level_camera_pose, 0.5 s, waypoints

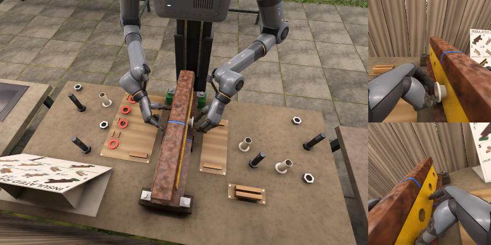R -74 681 420, 86 50 -13, -21 11 -97, 67, tips 17 -10 123, 29 103 125, 6 44 75, -13 40 67. L 53 680 401, -64 77 -1, -1 1 100, 19, tips 17 -29 123, 25 -65 124, 6 -65 125, -13 -40 67. Base. Camera 795, 0 86 51, 100 0 0
R481670355586550487479511403067t500500500i500500500m500500500r500500500 L513670350436577499499501600019t500500500i500500500m500500500r500500500 B500500500

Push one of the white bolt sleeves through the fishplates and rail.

Rt499500500i500501499m500500499r500499500 L510670351r500500499
